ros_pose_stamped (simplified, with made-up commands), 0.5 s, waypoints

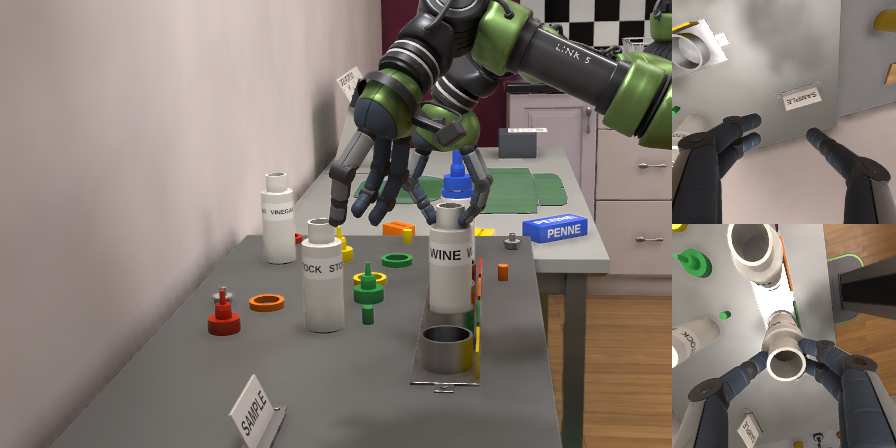R 394 -34 175, -4 1 -100, -99 16 4, 29, tips 0 -23 144, 12 23 146, -12 22 146. L 483 241 243, 34 2 -94, 35 93 14, 49, tips 0 33 145, 12 -33 146, -12 -33 146. Base. Camera 341 1285 483, 15 -96 -23, -99 -15 -3
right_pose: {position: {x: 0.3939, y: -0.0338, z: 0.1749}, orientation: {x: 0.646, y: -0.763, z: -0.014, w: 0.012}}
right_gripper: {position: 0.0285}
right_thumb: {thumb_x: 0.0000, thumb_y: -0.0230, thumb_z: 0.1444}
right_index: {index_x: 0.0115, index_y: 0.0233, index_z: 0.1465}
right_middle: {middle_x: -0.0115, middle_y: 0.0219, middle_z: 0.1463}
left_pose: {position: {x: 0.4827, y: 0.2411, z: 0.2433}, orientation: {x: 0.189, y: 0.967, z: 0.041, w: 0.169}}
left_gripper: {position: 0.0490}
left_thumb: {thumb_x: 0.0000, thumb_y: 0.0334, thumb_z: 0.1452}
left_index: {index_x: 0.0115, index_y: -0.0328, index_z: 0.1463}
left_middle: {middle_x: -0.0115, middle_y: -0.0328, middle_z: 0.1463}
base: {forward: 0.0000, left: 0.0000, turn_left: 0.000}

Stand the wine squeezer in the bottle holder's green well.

right_pose: {position: {x: 0.3944, y: -0.0340, z: 0.1487}, orientation: {x: 0.646, y: -0.763, z: -0.014, w: 0.012}}
right_gripper: {position: 0.0306}
right_thumb: {thumb_x: 0.0000, thumb_y: -0.0249, thumb_z: 0.1446}
right_index: {index_x: 0.0115, index_y: 0.0249, index_z: 0.1465}
right_middle: {middle_x: -0.0115, middle_y: 0.0236, middle_z: 0.1463}
left_pose: {position: {x: 0.4830, y: 0.2410, z: 0.2432}, orientation: {x: 0.189, y: 0.966, z: 0.042, w: 0.169}}
left_gripper: {position: 0.0491}
left_thumb: {thumb_x: 0.0000, thumb_y: 0.0337, thumb_z: 0.1452}
left_index: {index_x: 0.0115, index_y: -0.0320, index_z: 0.1467}
left_middle: {middle_x: -0.0115, middle_y: -0.0320, middle_z: 0.1467}
